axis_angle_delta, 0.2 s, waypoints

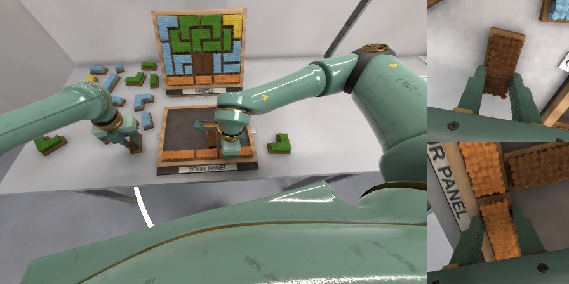R 342 -109 31, 0 -1 -100, 99 -17 0, 36. L 457 211 24, -1 1 -100, -1 -100 -1, 29. Base. Head -14 61. Camera 150 -15 477, 47 -11 -88, -24 -97 0

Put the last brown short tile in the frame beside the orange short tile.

right position: 0.0 0.0 1.7
left position: 0.0 0.0 1.7; rotation: 0.05 -1.00 -0.06 0.1; gripper: 0.0
base: 0.0 0.0 0.0
